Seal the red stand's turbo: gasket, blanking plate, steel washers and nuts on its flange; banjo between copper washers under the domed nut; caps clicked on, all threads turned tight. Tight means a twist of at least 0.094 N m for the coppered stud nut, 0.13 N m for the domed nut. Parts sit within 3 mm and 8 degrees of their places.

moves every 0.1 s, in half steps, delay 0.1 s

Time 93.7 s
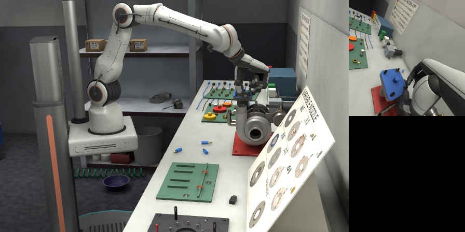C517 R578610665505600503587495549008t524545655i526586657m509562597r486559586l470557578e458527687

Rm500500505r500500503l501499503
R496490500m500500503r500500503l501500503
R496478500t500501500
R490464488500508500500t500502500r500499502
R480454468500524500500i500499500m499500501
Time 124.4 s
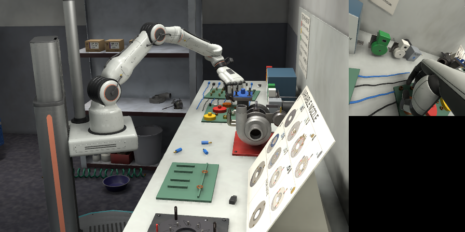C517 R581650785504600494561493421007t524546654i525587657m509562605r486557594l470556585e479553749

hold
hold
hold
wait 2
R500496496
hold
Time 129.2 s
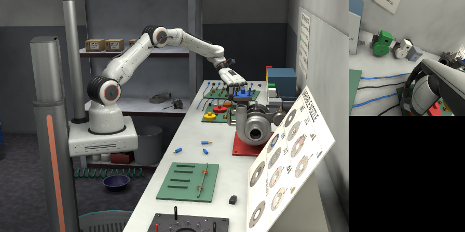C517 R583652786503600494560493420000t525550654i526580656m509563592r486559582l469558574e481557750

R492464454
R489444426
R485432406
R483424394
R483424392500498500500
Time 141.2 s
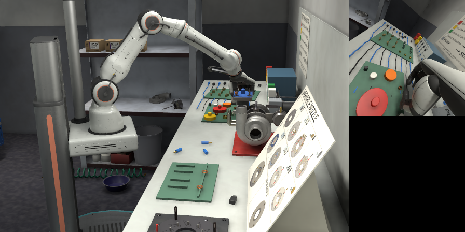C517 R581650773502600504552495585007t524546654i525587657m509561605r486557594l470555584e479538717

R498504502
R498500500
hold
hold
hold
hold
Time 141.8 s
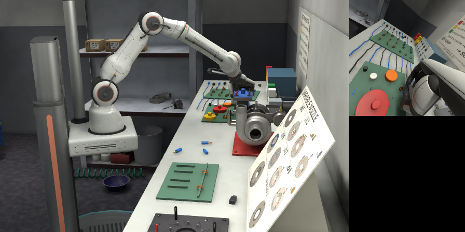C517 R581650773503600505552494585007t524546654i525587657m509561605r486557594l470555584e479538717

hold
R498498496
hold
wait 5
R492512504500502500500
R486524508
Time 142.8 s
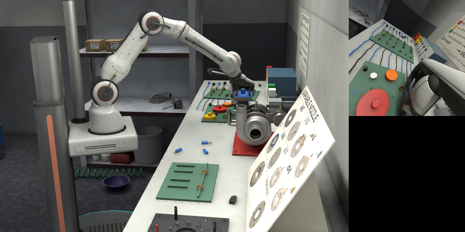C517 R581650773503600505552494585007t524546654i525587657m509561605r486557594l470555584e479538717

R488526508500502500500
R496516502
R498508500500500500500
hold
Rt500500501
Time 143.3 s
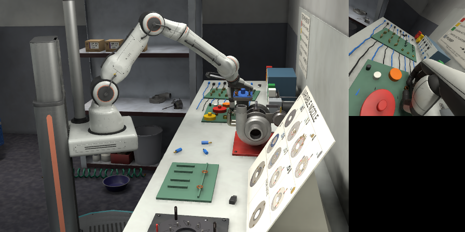C517 R580656774503600504554495584007t524546654i525587657m509561605r486557594l470555584e480539718

hold
Rt500502501i500497500
Rt500504500i500495500
Ri500495500
Rt500504500i501495500
Rt500503500i501495500
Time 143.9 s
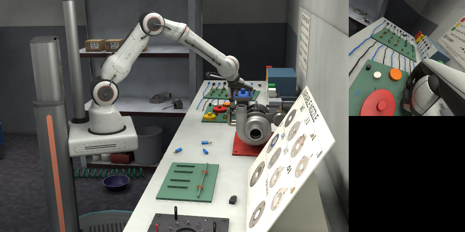C517 R580655774503600504553495584002t524549654i525583657m509561605r486557594l470555584e480539718

Rt500503500i501494500
Rt500500499i500498499r500500499
Rt501502498i500497497m500500496r500500496l500501497
Rl501500496
R498496498t501504499i501496499m500500495r500500496l501501496
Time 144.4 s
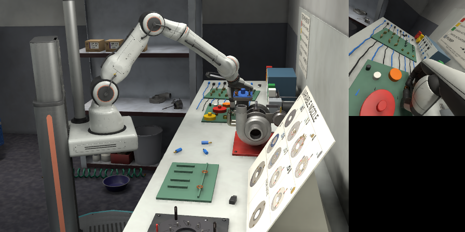C517 R580656774503600504553495584000t524550654i526580656m509562602r486557591l470556582e480539718

R498492498m500500495r500500496l501501496
R500486498r500500496
R500482498m500500496r500501496l500501497
R500482500m500500496r500501496l500501497
R498486500
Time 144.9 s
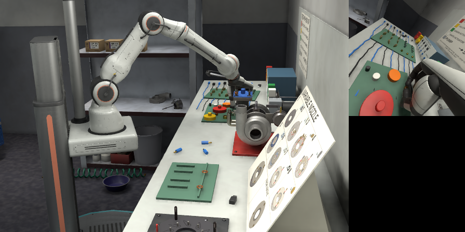C517 R580653774503600504553495584000t524550655i526580657m509562596r486557585l470557577e479538717

R498492498m500501497r499501498l500501498
R498496498
Rr499502498
hold
R498496496500502500500
R498480478500508500500
R500462456500516500500
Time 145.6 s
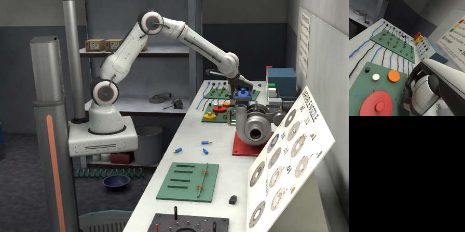C517 R580652774503600504554495584000t524550655i526580657m509563592r486559582l469559574e478537717

R499442428500532500500
R499432408500544500500
R499428400500552500500
R499434402498554500500
R499444412496550500500
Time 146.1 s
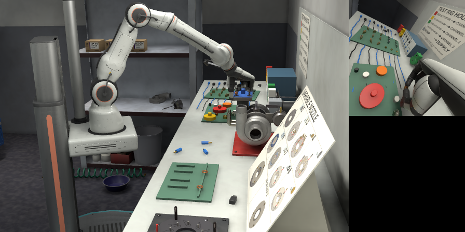C517 R580636752504600504581494558000t524550655i526580657m509563592r486559582l469559574e460526709

R499450420496546500500
R499458426498544500500
R499460430498542500500
R499462428496544502500
R499460426496546502500
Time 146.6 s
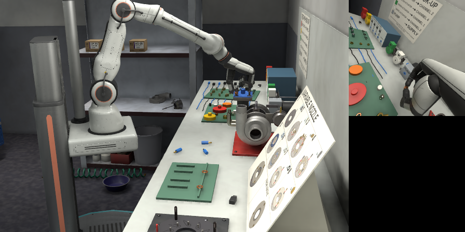C517 R580625734506600503597494524000t524550655i526580657m509563592r486559582l469559574e450522707

R499456416496550500500
R501452406496554500500
R501448396496558500500
R501448386496560502500
R501450382496556502500
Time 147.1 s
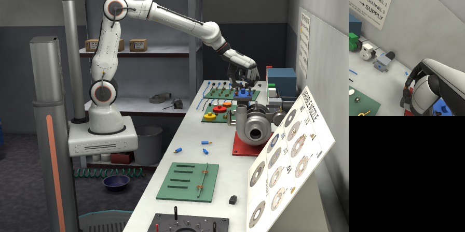C517 R580613710505600500597495476000t524550655i526580657m509563592r486559582l469559574e444521705

R501454386496548500500
R501468410496536500500
R499484438496522502500
R500496468496510502500
R500498486496506500500
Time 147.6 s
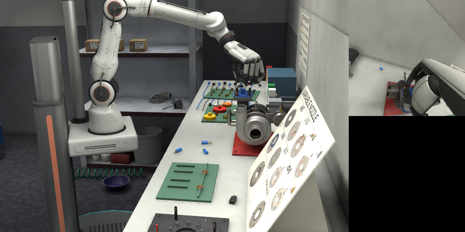C517 R580603683504600497580495441000t524550655i526580657m509563592r486559582l469559574e446521703

hold
hold
hold
hold
hold
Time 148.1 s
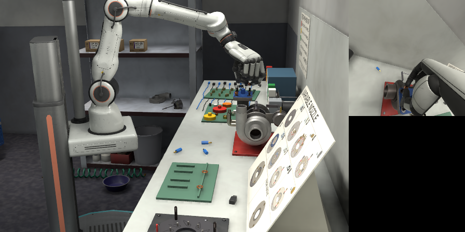C517 R580603683504600496579494439000t524550655i526580657m509563592r486559582l469559574e446521703

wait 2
R498504498
R498508498
R498508498
R498506498
R498504498
R498506498
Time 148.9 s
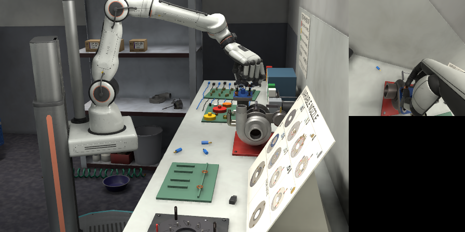C517 R580605682504600496579494439000t524550655i526580657m509563592r486559582l469559574e446521703

R500506498
R498508500
R498508500
R498506500
hold
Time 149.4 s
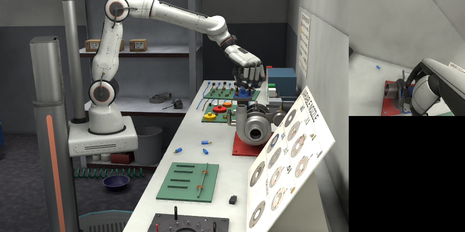C517 R580608682504600496579494439000t524550655i526580657m509563592r486559582l469559574e447521703

R498500500
hold
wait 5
R496500502500520500500t502506498i501494497r500501500
R496500502500542500500t502509496i501492495m500501499r500501499
R496500502500562500500i501491495m500501498l500500499
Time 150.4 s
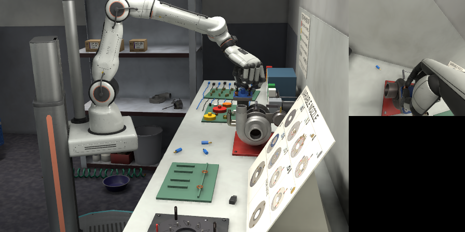C517 R580608682504600496573494432000t525551654i526580657m509563592r486560582l469559574e450522704

R496498504498576500500r500501498
R498498504498582502500l500501499
R498500504498582502500m500500499
R498500504500580502500
R498500504500574502500
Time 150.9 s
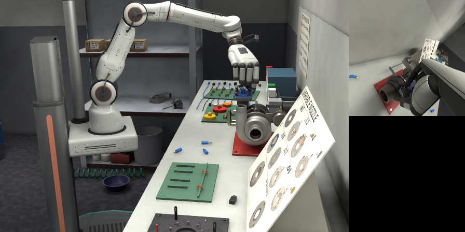C517 R579608683501600494518494402000t525551654i526580657m509564590r486561580l469560573e466529708

R498500502500562502500
R498500502500546502500
R498500502500526502500
hold
hold
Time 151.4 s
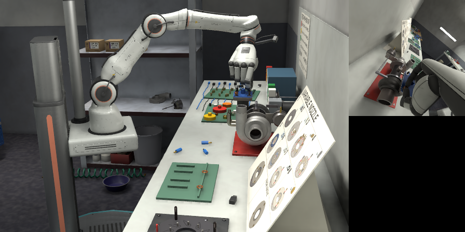C517 R579608683498600494469493405000t525552654i526580657m510564589r486561580l469560573e483540709

Rt501506498i501494497
Rt500502499i500498499
Rt500499500i500501500
Rt500498500i500501500
Rt500498500i500501500
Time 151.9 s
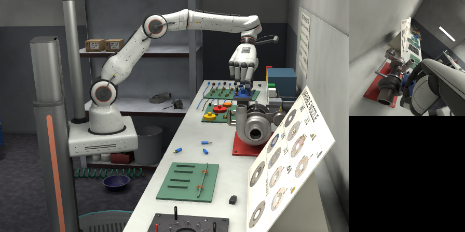C517 R579608683497600494469493405001t525551654i526582657m510564589r486561580l469560573e483540710

Rt500497500i500502500
Rt500496500i499504500
Rt500498500i499504499
hold
hold
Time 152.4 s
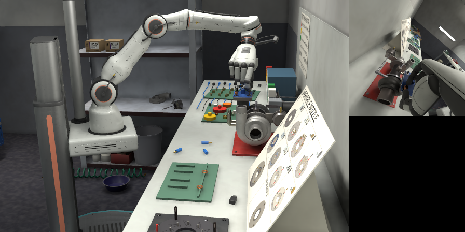C517 R579608683497600494469493405007t525547654i525586656m510564589r486561580l469560573e483540710

R498496498i500499500
R498484500i500500501m500499505r500499502l501498503
R496470504m500498510r500495505l500498504
R486464526500494500500i500501500m500498510r500498508l501497507
R474468554500486500500m499500509r500499506l500499505
R459492580500476500500m499500506r500500504l500500504
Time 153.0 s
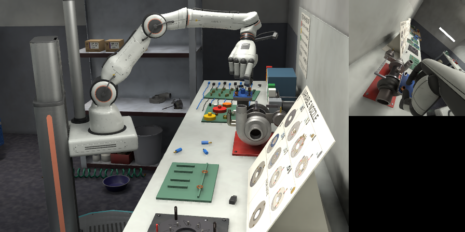C517 R578603685497600494470493405006t525547654i525587657m510561598r486557585l469557577e482539710

R451522594500470500500r500500503l501500502
R451544596500468500500m500500502r500500503l501500502
R453554594500466500500r500500503l501500502
R455562586500464500500m500501501r500500503l500500502
R455570584502462502500l500499502
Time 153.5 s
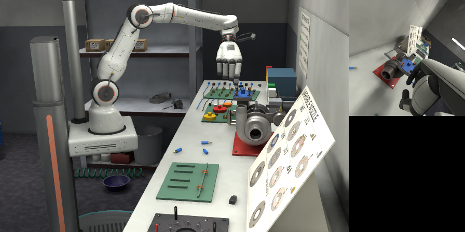C517 R566612712500600492501492400006t525547654i525588657m509561604r486557592l470557583e463529717

R457576580502462502500
R459576576502462500500m500500501l501499501
R461578572502464500500
R463582570502466500500
R465582566504470500500
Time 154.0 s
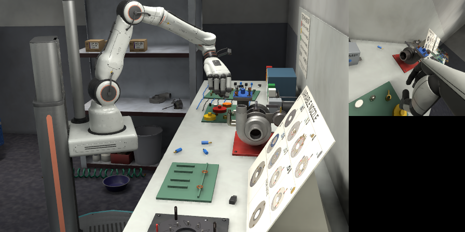C517 R555633734501600492536492407007t525547654i525588657m509561605r486557593l470555585e457527722

R468576560504474500500
R476556544502482500500
R486536526502490500500
R494518512
R496506504
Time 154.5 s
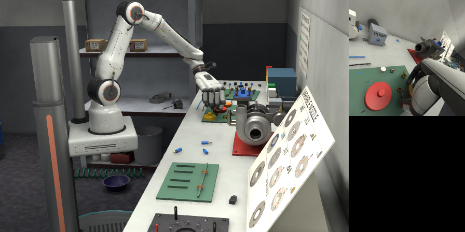C517 R549649746502600493552493415007t525547654i525588657m509561605r486557593l470555585e457528727

hold
hold
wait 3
R500498498
R500498496
hold
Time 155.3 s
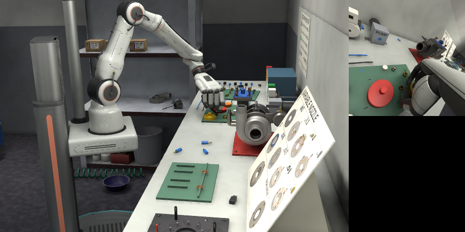C517 R549650747502600494551494415007t525547654i525588657m509561605r486557593l470555585e457528727

hold
hold
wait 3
R510512502
R518524506
R514528504
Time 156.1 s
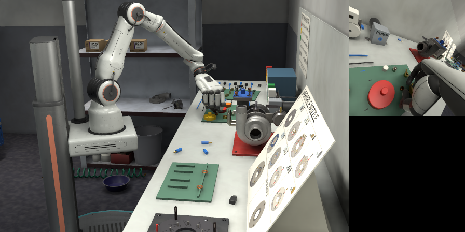C517 R551652747502600494551494414007t525547654i525588657m509561605r486557593l470555585e460530728

R504520500
R498510498
hold
Rt499499501
Ri500499500
Rt499501501i500497500
Rt499504501i500495500
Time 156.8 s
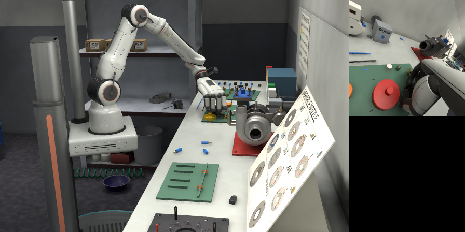C517 R551655748502600494551494414006t525547654i525587657m509561605r486557593l470555585e461531729

Ri500495500
Rt500504500i501495500
R500500496t500503500i501495500
Rt500499499i500499499
Rt500501498i500498498m500500498r500500498l500500498
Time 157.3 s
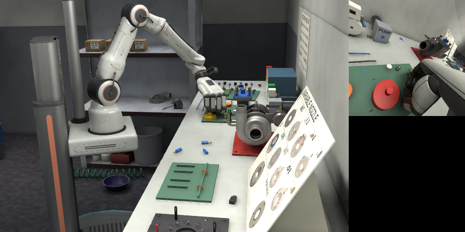C517 R551655748502600494551494414000t524550655i526582657m509561605r486557593l470555585e461531729

Rt500502498i500497498m500499495r500500496l501500496
Rt501503499r500500496
Rm500500495r500500496l501501496
Rt501503499m500500495r500500496l501501496
Rr500500496
